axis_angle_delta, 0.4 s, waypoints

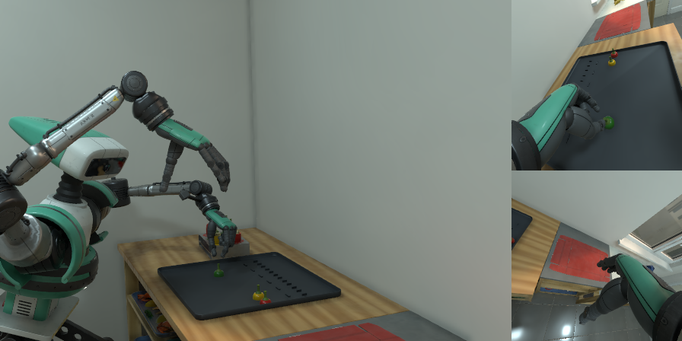R 458 -382 392, 0 0 -100, 100 0 0, 96, tips 15 -12 123, 21 106 124, 4 106 125, -13 107 122, -28 104 102. L 476 270 76, -12 -21 -97, -81 58 -3, 8, tips 15 -31 124, 16 -63 125, 7 -43 73, -10 -40 65, -21 -39 59. Base. Camera 551 -1578 579, 3 99 -13, 100 -3 -3

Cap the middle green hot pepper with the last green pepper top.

right position: 0.0 0.0 0.0
left position: -0.2 -0.5 -0.1; rotation: 0.80 -0.53 -0.28 13.0; gripper: 0.5; thumb: 0.0 -0.3 0.0; index: 0.0 0.3 0.0; middle: 0.0 0.0 0.1; ring: 0.0 -0.1 0.0; little: 0.0 0.0 0.0
base: 0.0 0.0 0.0
